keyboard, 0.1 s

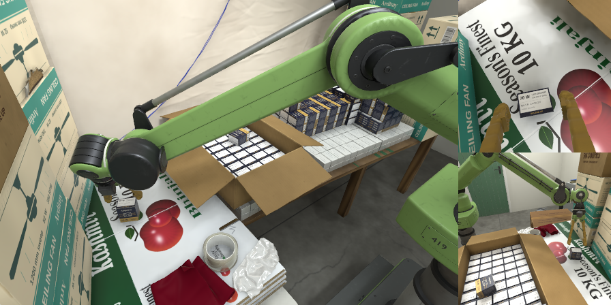R -303 585 571, -8 90 43, 99 0 17, 70. Camera 1359, 1 59 81, 100 -1 0

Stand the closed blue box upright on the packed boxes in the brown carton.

> a1 f9 w2 x5
